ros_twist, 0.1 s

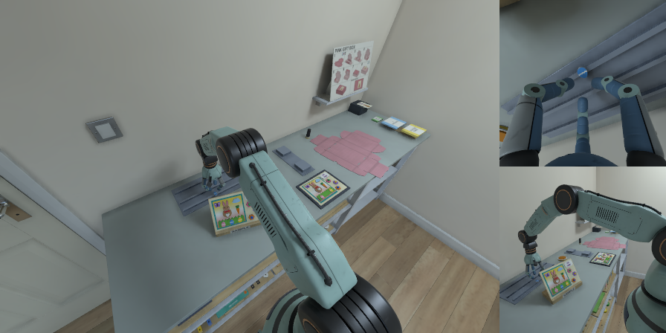R 645 -34 58, 0 0 -100, 87 49 0, 32, tips 0 -24 146, 21 12 147, -21 12 146. Base. Camera 38 164 769, 60 -41 -68, -56 -83 0

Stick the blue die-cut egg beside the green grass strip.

twist: {linear: {x: -0.034, y: 0.016, z: -0.009}, angular: {x: 0.01, y: 0.00, z: -1.22}}
gripper: {position: 0.032}
thumb: {thumb_x: 0.000, thumb_y: 0.000, thumb_z: 0.000}
index: {index_x: 0.000, index_y: 0.000, index_z: 0.000}
middle: {middle_x: 0.000, middle_y: 0.000, middle_z: 0.000}
cmd_vel: {linear: {x: 0.000, y: 0.000}, angular: {z: 0.00}}
